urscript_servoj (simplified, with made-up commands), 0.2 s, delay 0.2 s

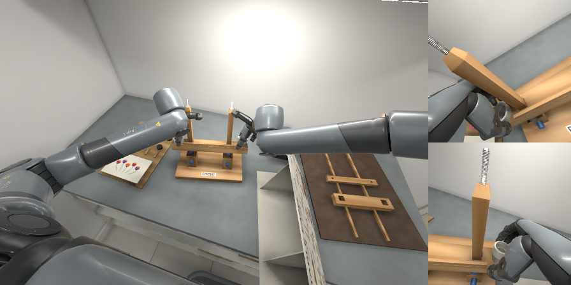R joints 93 36 -110 98 56 -41 117, 599 63 162, -14 34 -93, 98 -11 -19, 49, tips 17 15 124, 26 78 125, 6 83 125, -13 41 64. L joints 22 58 -34 114 35 -88 65, 545 299 160, -22 1 -97, -90 -39 20, 46, tips 17 -16 124, 26 -78 125, 6 -78 125, -13 -40 67. Torso joints 693. Base. Head 17 49. Camera 125 24 685, 63 20 -75, 30 -95 0
right: servoj([1.6212, 0.6358, -1.9119, 1.7061, 0.9765, -0.7132, 2.0403])
right: rq_move(124)
right: set_thumb([0.017, 0.015, 0.124])
right: set_index([0.026, 0.078, 0.125])
right: set_middle([0.006, 0.083, 0.125])
right: set_ring([-0.013, 0.041, 0.064])
left: servoj([0.3922, 1.0186, -0.5877, 1.9954, 0.6158, -1.5421, 1.1360])
left: rq_move(133)
left: set_thumb([0.017, -0.016, 0.124])
left: set_index([0.026, -0.078, 0.125])
left: set_middle([0.006, -0.078, 0.125])
left: set_ring([-0.013, -0.040, 0.067])
set_torso([0.693])
set_base([0.000, 0.000, 0.0000])
set_head([0.3042, 0.8536])

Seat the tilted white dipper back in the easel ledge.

right: servoj([1.6224, 0.6339, -1.9102, 1.7047, 0.9799, -0.7139, 2.0388])
right: set_thumb([0.017, 0.014, 0.124])
right: set_middle([0.006, 0.080, 0.125])
right: set_ring([-0.013, 0.040, 0.067])
left: set_thumb([0.017, -0.015, 0.124])
set_base([0.000, 0.000, 0.0002])
set_head([0.3058, 0.8527])
